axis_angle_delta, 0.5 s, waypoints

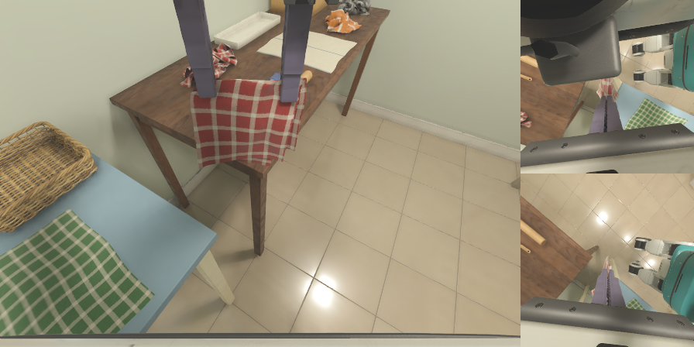R 436 -41 1121, 0 0 -100, -100 -2 0, 3. L 434 75 1129, 0 0 -100, -100 -3 0, 3. Base. Head 0 52. Camera 145 0 1297, 62 0 -79, 0 -100 0

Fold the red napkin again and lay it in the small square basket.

right position: 0.0 0.0 0.0; rotation: 0.52 -0.82 0.23 0.1; gripper: 0.5
left position: 0.0 0.0 0.0; rotation: 0.96 0.06 0.27 0.2; gripper: 0.0
base: 2.0 0.3 16.7
head: -0.1 0.0
